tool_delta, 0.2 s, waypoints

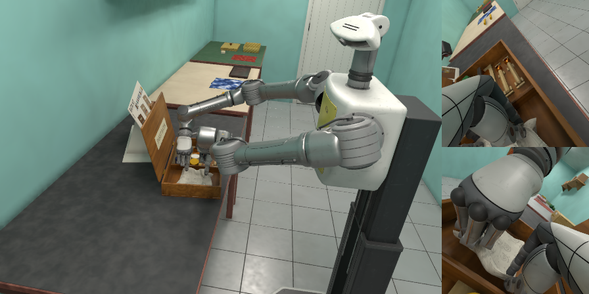R -111 827 1359, -1 98 -21, -2 -21 -98, 1, tips 15 29 134, 20 44 132, 7 49 68, -11 47 60. L -16 827 1356, -5 99 -11, -2 -11 -99, 0, tips 16 -36 135, 19 -52 135, 7 -49 67, -11 -46 60. Base. Camera 868, 3 46 89, 100 -6 0

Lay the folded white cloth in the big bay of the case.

R499500497500500500499t500503499i497520503m500499508r500498507 L499500498t500501498i499489500m500501508r500502507 B500500500
